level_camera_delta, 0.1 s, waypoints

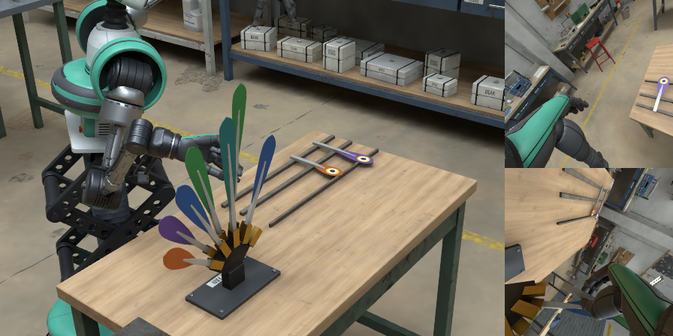R -76 789 1417, 75 31 -58, 56 16 81, 7, tips 15 36 124, 24 58 126, 6 57 126, -10 40 59, -20 38 54. L 37 664 2137, 0 100 0, -96 0 -29, 96, tips 15 12 123, 21 -106 124, 4 -106 125, -13 -107 122, -28 -104 102. Base. Camera 1015, -2 48 88, 100 4 0

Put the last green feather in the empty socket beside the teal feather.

R508500438491505497493t502520492i498491497m500489495r499500500l501500500 L500500500500500500500 B500501500
